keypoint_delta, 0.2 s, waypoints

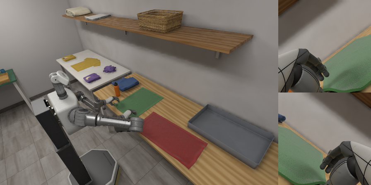R -171 1098 1132, 42 81 41, 57 -59 57, 34, tips 14 26 134, 25 75 135, 7 76 135, -11 76 132. L -358 1098 1350, 47 81 35, -65 58 -49, 34, tips 14 -26 134, 25 -76 135, 6 -76 136, -11 -76 132. Base. Camera 1131, -5 58 81, 100 9 0

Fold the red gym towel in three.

R474496472497503498503495505t500497500i500503500m500503500r500502500 L468497478499502498506495503t500503500i500498500m500497500r500497500 B500500500
